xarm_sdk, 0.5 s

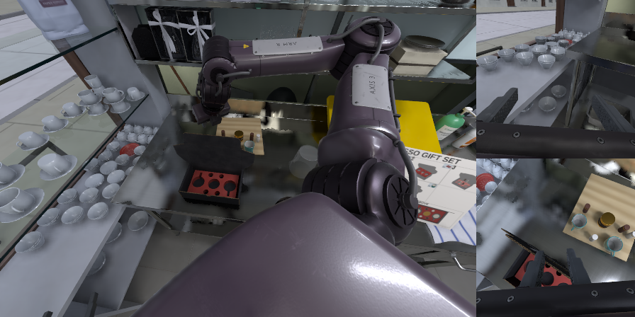R 537 -288 1185, 49 -11 -87, -21 -98 0, 32. L 406 373 909, 90 -33 -29, -35 -94 -4, 110. Base. Head -42 52. Camera 109 -49 1577, 46 -41 -79, -67 -74 0
right.set_servo_cartesian([537.5, -288.1, 1185.5, 179.9, -30.1, -12.4])
right.set_gripper_position(248)
left.set_servo_cartesian([406.4, 373.0, 909.2, -172.5, -73.1, -27.8])
left.set_gripper_position(850)
base.move(0.0, 0.0, 0.0)
head.move(-42.0, 52.0)

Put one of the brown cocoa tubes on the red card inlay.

right.set_servo_cartesian([606.8, -364.4, 1127.8, 180.1, -33.7, -7.1])
left.set_servo_cartesian([406.8, 372.6, 909.2, -172.2, -73.1, -28.1])
base.move(0.1, -0.2, 0.0)
head.move(-41.9, 52.0)
